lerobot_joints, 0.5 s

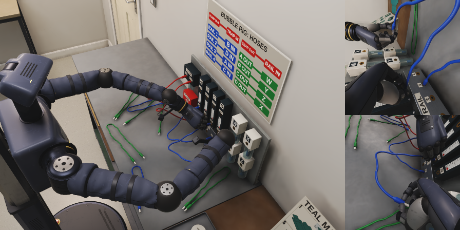R joints 85 49 -85 67 108 -79 -42, 584 -316 107, -26 -15 -95, 46 85 -26, 0, tips 18 36 106, 19 56 108, 7 45 62, -10 43 56, -22 41 51. L joints 83 2 -91 57 81 -29 -57, 701 -152 123, 72 -10 -68, 14 99 0, 0, tips 16 -39 124, 17 -55 126, 6 -44 65, -9 -41 58, -21 -41 52. Torso joints 674. Base. Camera 48 -873 1157, 39 59 -71, 84 -55 0
{"right_j1.pos": 85.5, "right_j2.pos": 49.1, "right_j3.pos": -85.3, "right_j4.pos": 67.4, "right_j5.pos": 107.8, "right_j6.pos": -79.3, "right_j7.pos": -41.6, "right_grip.pos": 0, "right_thumb_x.pos": 17.9, "right_thumb_y.pos": 35.9, "right_thumb_z.pos": 105.6, "right_index_x.pos": 18.6, "right_index_y.pos": 55.7, "right_index_z.pos": 107.5, "right_middle_x.pos": 6.6, "right_middle_y.pos": 44.8, "right_middle_z.pos": 62.4, "right_ring_x.pos": -10.1, "right_ring_y.pos": 42.8, "right_ring_z.pos": 56.4, "right_little_x.pos": -21.8, "right_little_y.pos": 41.3, "right_little_z.pos": 51.2, "left_j1.pos": 82.8, "left_j2.pos": 1.6, "left_j3.pos": -90.6, "left_j4.pos": 57.3, "left_j5.pos": 81.1, "left_j6.pos": -28.8, "left_j7.pos": -56.7, "left_grip.pos": 0, "left_thumb_x.pos": 15.9, "left_thumb_y.pos": -39.1, "left_thumb_z.pos": 124.5, "left_index_x.pos": 16.7, "left_index_y.pos": -54.7, "left_index_z.pos": 125.6, "left_middle_x.pos": 6.5, "left_middle_y.pos": -44.3, "left_middle_z.pos": 64.6, "left_ring_x.pos": -9.5, "left_ring_y.pos": -40.7, "left_ring_z.pos": 57.8, "left_little_x.pos": -21.2, "left_little_y.pos": -40.7, "left_little_z.pos": 52.3, "t1.pos": 673.7, "forward.pos": 0.0, "left.pos": 0.0, "turn_left.pos": 0.0}

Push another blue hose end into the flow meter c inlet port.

{"right_j1.pos": 85.4, "right_j2.pos": 48.5, "right_j3.pos": -85.3, "right_j4.pos": 66.4, "right_j5.pos": 107.9, "right_j6.pos": -79.5, "right_j7.pos": -42.1, "right_grip.pos": 0, "right_thumb_x.pos": 19.5, "right_thumb_y.pos": 50.4, "right_thumb_z.pos": 98.2, "right_index_x.pos": 21.7, "right_index_y.pos": 41.8, "right_index_z.pos": 99.0, "right_middle_x.pos": 6.6, "right_middle_y.pos": 44.8, "right_middle_z.pos": 62.3, "right_ring_x.pos": -10.6, "right_ring_y.pos": 42.4, "right_ring_z.pos": 55.9, "right_little_x.pos": -21.2, "right_little_y.pos": 40.9, "right_little_z.pos": 51.9, "left_j1.pos": 82.3, "left_j2.pos": 0.7, "left_j3.pos": -89.3, "left_j4.pos": 54.1, "left_j5.pos": 83.6, "left_j6.pos": -29.1, "left_j7.pos": -61.2, "left_grip.pos": 0, "left_thumb_x.pos": 20.7, "left_thumb_y.pos": -80.0, "left_thumb_z.pos": 100.7, "left_index_x.pos": 24.5, "left_index_y.pos": -16.0, "left_index_z.pos": 100.7, "left_middle_x.pos": 6.5, "left_middle_y.pos": -45.3, "left_middle_z.pos": 62.6, "left_ring_x.pos": -10.1, "left_ring_y.pos": -42.4, "left_ring_z.pos": 55.9, "left_little_x.pos": -21.2, "left_little_y.pos": -41.7, "left_little_z.pos": 51.3, "t1.pos": 673.7, "forward.pos": 0.2, "left.pos": 0.0, "turn_left.pos": 0.0}
